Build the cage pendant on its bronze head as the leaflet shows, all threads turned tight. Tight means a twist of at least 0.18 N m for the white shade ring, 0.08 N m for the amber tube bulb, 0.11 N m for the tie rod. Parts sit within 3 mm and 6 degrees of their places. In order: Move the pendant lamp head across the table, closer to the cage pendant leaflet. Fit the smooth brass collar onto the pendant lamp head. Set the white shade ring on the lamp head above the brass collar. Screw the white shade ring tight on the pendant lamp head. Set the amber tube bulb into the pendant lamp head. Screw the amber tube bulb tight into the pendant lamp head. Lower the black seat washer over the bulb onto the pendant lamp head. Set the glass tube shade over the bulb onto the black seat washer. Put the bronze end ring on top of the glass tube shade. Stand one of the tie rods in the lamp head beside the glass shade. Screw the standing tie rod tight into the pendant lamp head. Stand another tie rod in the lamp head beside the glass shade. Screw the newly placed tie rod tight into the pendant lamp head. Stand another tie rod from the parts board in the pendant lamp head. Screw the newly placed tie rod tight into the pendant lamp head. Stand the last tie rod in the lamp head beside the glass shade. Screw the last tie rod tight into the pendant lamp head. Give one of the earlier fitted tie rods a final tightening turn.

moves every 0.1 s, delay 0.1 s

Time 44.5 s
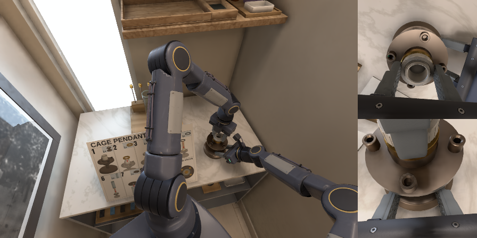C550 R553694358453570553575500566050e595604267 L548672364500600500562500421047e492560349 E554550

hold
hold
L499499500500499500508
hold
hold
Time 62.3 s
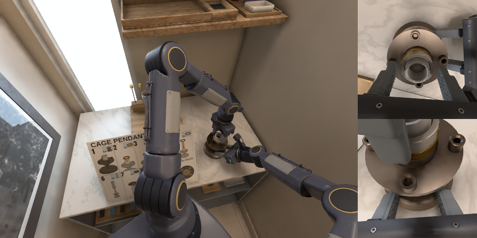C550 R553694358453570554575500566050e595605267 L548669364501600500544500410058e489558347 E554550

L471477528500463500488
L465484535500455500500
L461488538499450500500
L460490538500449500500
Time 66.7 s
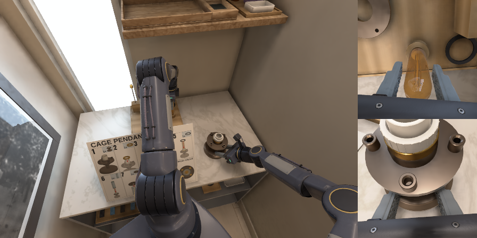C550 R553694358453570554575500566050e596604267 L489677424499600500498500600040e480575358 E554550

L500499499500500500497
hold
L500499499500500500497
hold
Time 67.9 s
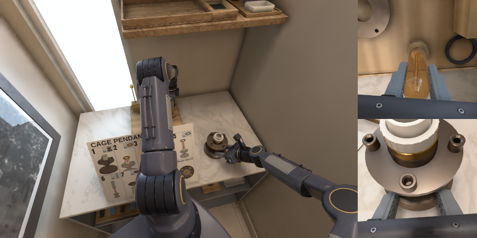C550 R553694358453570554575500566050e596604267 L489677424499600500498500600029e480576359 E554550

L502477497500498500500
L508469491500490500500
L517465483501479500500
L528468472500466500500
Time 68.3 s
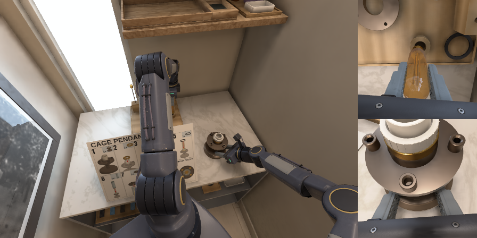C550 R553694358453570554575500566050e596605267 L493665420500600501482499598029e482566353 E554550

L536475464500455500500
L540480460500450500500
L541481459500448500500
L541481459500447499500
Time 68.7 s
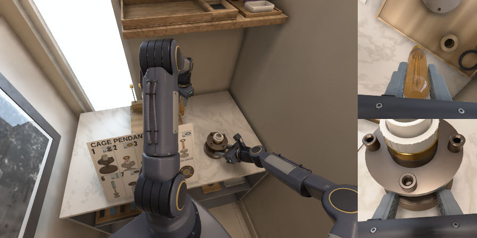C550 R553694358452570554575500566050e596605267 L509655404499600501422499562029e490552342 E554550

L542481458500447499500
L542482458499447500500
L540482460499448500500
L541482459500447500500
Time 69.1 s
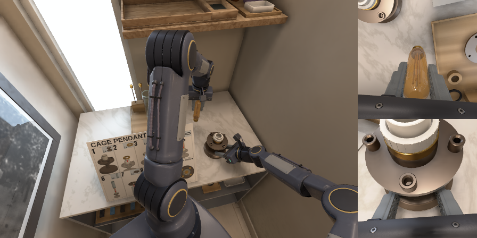C550 R553694358452570554575500566050e596605267 L527648386499600500401499488029e496543330 E554550

L541482459500448500500
L540486460500449499500
L537490463500452499500
L529498471500463500500e512497489
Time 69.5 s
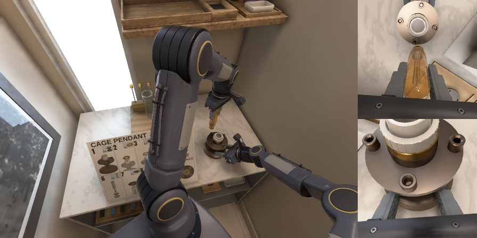C550 R553694358452570554575500566050e596605267 L544642368500600501437500423029e502538319 E554550

L517507483500478500500
L508507492500489499500
hold
hold
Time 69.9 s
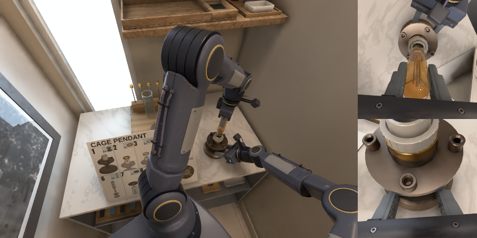C550 R553694358452570554575500566050e595605267 L548644364500600501454500411029e505538318 E554550

L499499499500500500500
hold
L500500499
L500503499
L499507499499500500500
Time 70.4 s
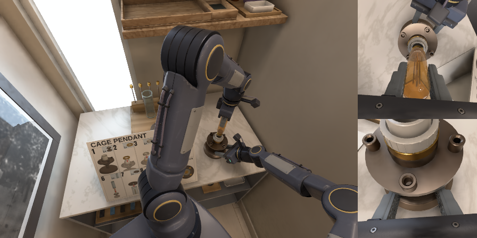C550 R553694358452570554575500566050e595605267 L548644364500600501454500411029e505538318 E554550

L499509499
L500508499
L500508499
L500507499
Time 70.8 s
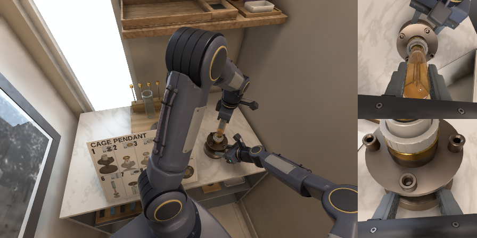C550 R553694358452570554575500566050e595605267 L548648364500600500454499411029e507540320 E554550

L500504499
L500501499
hold
hold
L500501499500525500500
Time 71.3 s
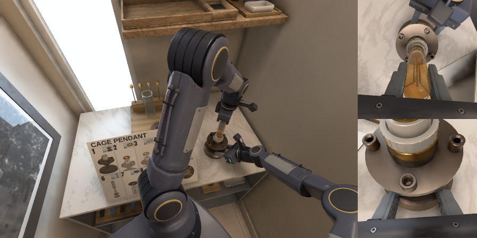C550 R553694358453570554575500566050e596605267 L548649364500600500454500411029e507540320 E554550

L500501499500550500500
L500501499500559500500
L501501499499560500500
L501501499499560500500
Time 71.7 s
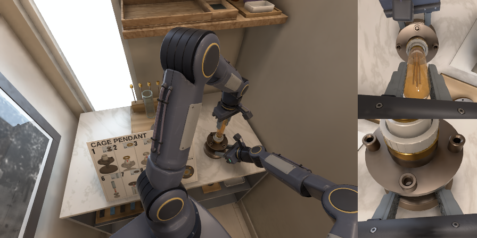C550 R553694358453570554575500566050e596605267 L548649364500600500404500471029e503541324 E554550

L501501499500560500500
L501500499500560500500
L501500499500560500500
L501500499500560500500
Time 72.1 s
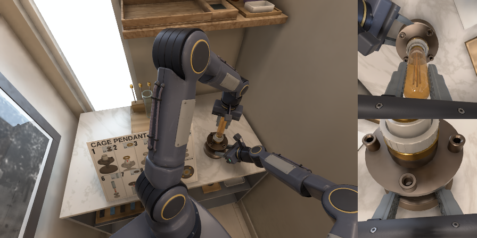C550 R553694358453570554575500566050e596605267 L548650364500600500417500556029e499542327 E554550

L501500499500561500500
L501500498500561500500
L501500498500561500500
L500500498500560500500
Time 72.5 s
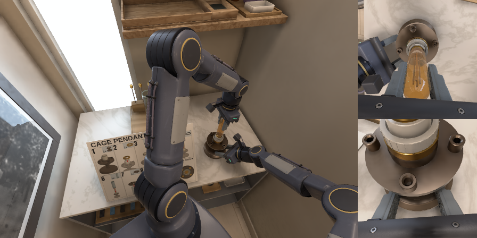C550 R553694358453570554575500566050e596604267 L548650364500600500481500598029e496543330 E554550

L500500498500561500500
L500500498500559500500
L500500498500560500500
L500500498500560500500
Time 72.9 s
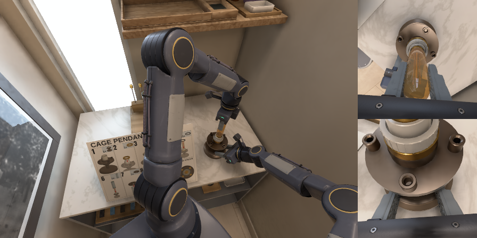C550 R553694358453570554575500566050e596604267 L548650364500600500565500576029e493545333 E554550

L500500498500561500500
L500500498500560500500
L500500499500560500500
L500500499500560500500
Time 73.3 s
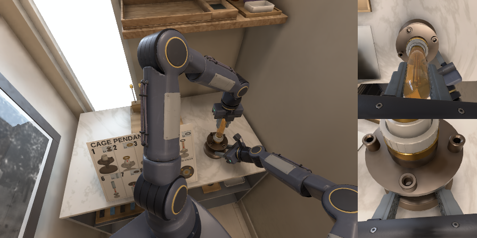C550 R553694358453570554575500566050e596604267 L548650364499600500600501496029e490547336 E554550

L500500499499555500500
L500499499499533499500
L500499499500511499500
hold
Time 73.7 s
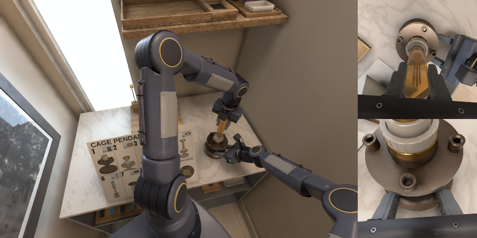C550 R553694358453570554575500566050e596604267 L548650364500600500578500437029e488549338 E554550

hold
L500499499500500500510
hold
hold
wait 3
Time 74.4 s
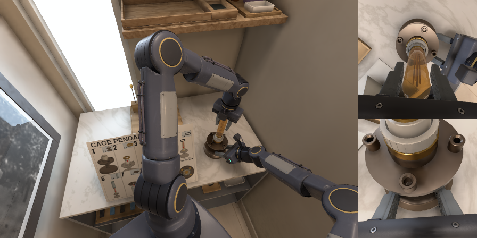C550 R553694358453570554575500566050e596604267 L548650364499600500578500437039e488549338 E554550

L500500499500487500500
L500500499500465500500
L500499499500451500500
L500499499501446500500
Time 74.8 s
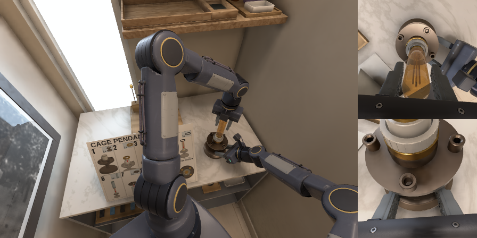C550 R553694358453570554575500566050e596605267 L548650364500600500591500458039e489548338 E554550

L500500499501446500500
L499500499500445500500
L499499500500446500500
L500499500500444500500
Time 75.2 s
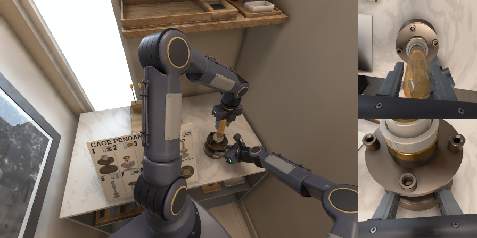C550 R553694358453570554575500566050e595605267 L548650364500600500593500537039e491546335 E554550

L500499499500444500500
L500499499500445500500
L500499499500445500500
L500500499500445500500
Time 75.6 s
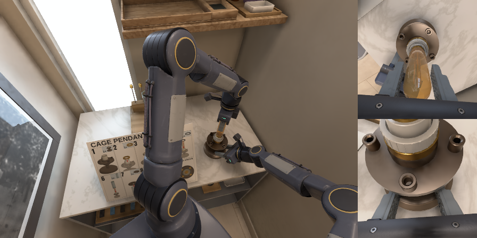C550 R553694358453570554575500566050e596605267 L548650364500600500534500594039e494544332 E554550

L500500499500445501500
L499499499500445501500e506498496
L500499499500446500500
L499499499500445500500
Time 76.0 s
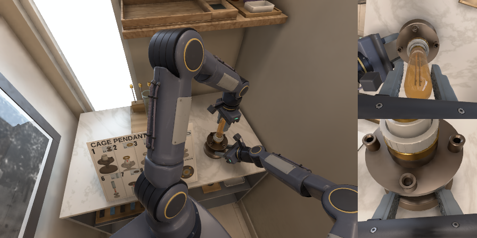C550 R553694358453570554575500566050e595605267 L548650364500600500444500583039e498543329 E554550

L500500499500446500500
L500500499501445500500
L500499499500444500500
L500499499500445500500
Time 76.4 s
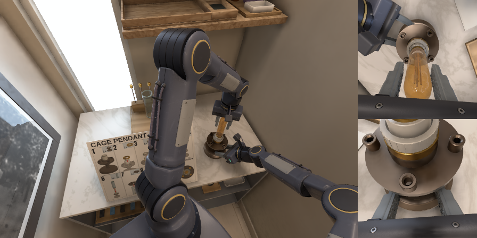C550 R553694358453570554575500566050e595605267 L548650364500600500403500526039e501542326 E554550

L500499499500444500500
L500500499500444500500
L499500499500458500497
L500499500500479500500
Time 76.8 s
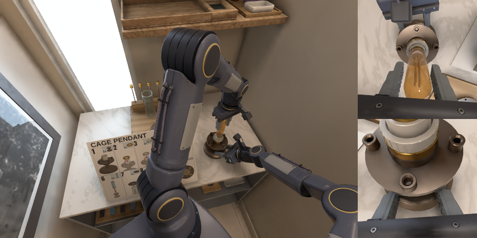C550 R553694358453570554575500566050e595605267 L548650364500600500416500446039e505541323 E554550

hold
hold
L499500499501501500497
hold
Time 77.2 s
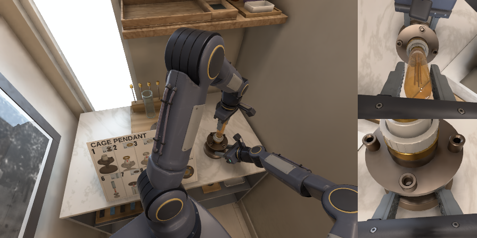C550 R553694358453570554575500566050e595605267 L548650364500600500428500431033e506540322 E554550

L500499499500500500497
hold
L500499499500500500497
hold
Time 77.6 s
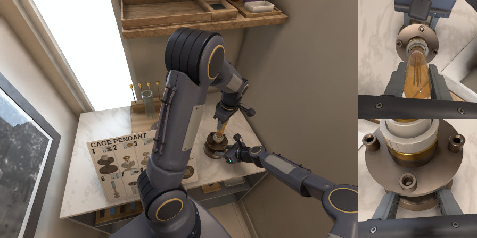C550 R553694358453570554575500566050e595605267 L548650364500600500428500431030e506540322 E554550

L500499499500513500500
L500499499500537500500
L500499499500553500500
L500499499500559500500
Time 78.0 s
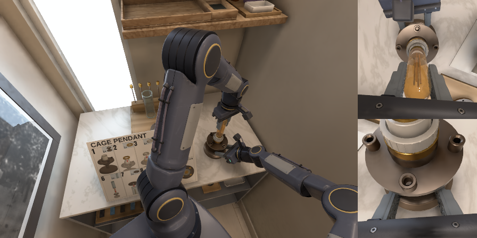C550 R553694358453570554575500566050e595605267 L548650364500600500408500461030e505541323 E554550

L500499499500560500500
L500499499500558500500
L500499499500560500500
L500499499500559500500
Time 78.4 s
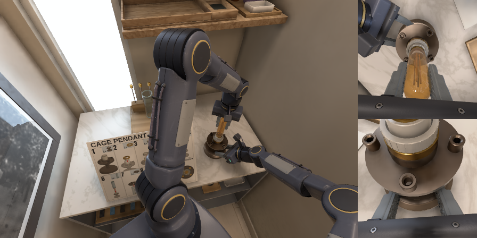C550 R553694358453570554575500566050e596604267 L548650364500600500412500548030e500542326 E554550

L500499499500558500500
L500499499500559500500
L500499499500560500500
L500499499500560500500
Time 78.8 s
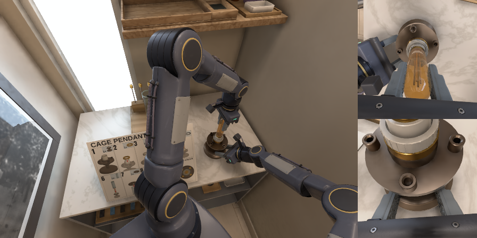C550 R553694358453570554575500566050e596604267 L548651364500600500482500598030e497543330 E554550

L500499499500559500500
L500499499500559500500
L500499499500559500500
L500499499500559500500
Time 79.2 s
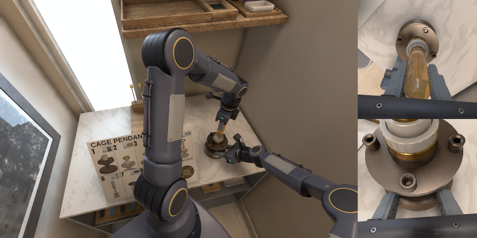C550 R553694358453570554575500566050e596604267 L548651364500600500565500576030e493545333 E554550

L500499499500559500500
L500499499500558500500
L500499499500559500500
L500499499500559500500
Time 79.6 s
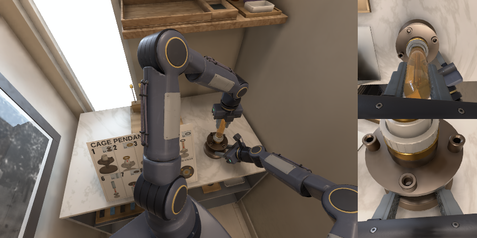C550 R553694358453570554575500566050e596604267 L548651364500600500600500496030e490547336 E554550

L500499498500559500500
L500499499500560500500
L500499499500546500500e493508509
L500499499500521500500
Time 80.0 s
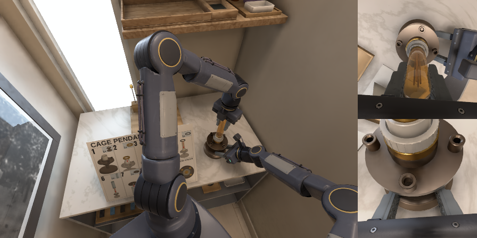C550 R553694358453570554575500566050e596604267 L548651364500600500562500421030e487550339 E554550

hold
hold
L500499499500500500510
hold
hold
